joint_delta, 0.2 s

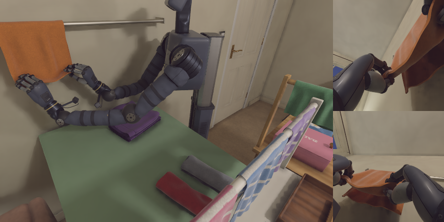R joints 32 -2 -51 82 -123 -51 92, 609 69 1153, 95 -13 29, -22 36 91, 0, tips 17 43 122, 23 56 126, 5 54 126, -12 48 121, -27 49 109. L joints 44 3 -10 46 4 59 32, 751 158 1153, 82 -43 37, 23 -36 -91, 0, tips 18 -42 123, 23 -58 126, 5 -56 127, -13 -49 121, -27 -51 110. Torso joints 729. Base. Camera 261 929 1441, -13 -84 -53, -99 14 3

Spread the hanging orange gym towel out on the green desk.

R506501488502515493487500t502527486i497480491m500489494r500501500l500500500 L492505501517501493503499t502472485i497520492m500512494r500500500l500500500 B500500500
